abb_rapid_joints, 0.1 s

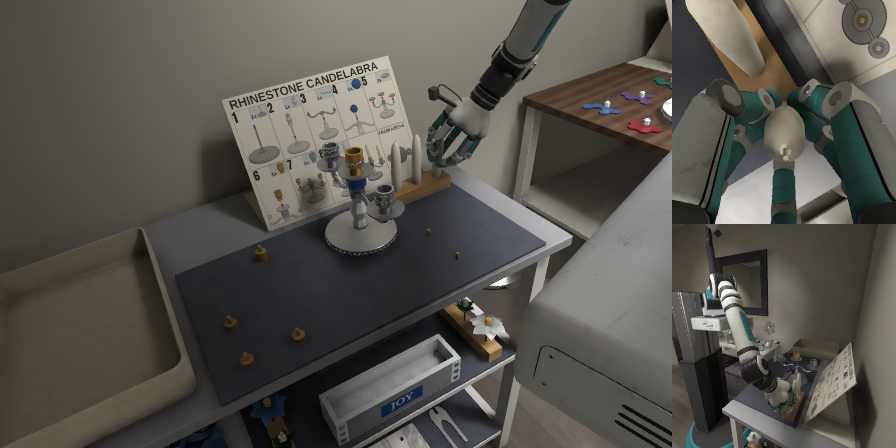R joints 43 73 63 46 52 26, 643 -354 924, 41 39 -82, -8 -88 -46, 20, tips 0 -16 147, 16 -5 147, 10 14 146, -13 17 147, -16 -5 147. Torso joints 859. Base. Camera 85 414 1437, 63 -50 -59, -68 -73 -10
MoveAbsJ [43.4,72.5,63.3,45.9,52.4,25.6], vmax, fine, tool0;
g_MoveTo 20.5;
Set_thumb [0.0,-16.5,146.6];
Set_index [16.2,-4.6,146.6];
Set_middle [9.7,14.0,146.3];
Set_ring [-12.5,17.1,146.7];
Set_little [-16.0,-5.1,146.6];
Set_torso [858.9];
Set_base [0.0,0.0,0.0];

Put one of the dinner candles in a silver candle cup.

MoveAbsJ [43.4,70.3,64.9,45.7,52.9,26.1], vmax, fine, tool0;
g_MoveTo 5.7;
Set_thumb [0.0,-5.5,141.6];
Set_index [2.9,-1.4,139.0];
Set_middle [1.7,2.0,138.3];
Set_ring [-2.6,3.1,138.8];
Set_little [-2.6,-0.5,138.9];
Set_base [-0.1,-0.1,0.0];
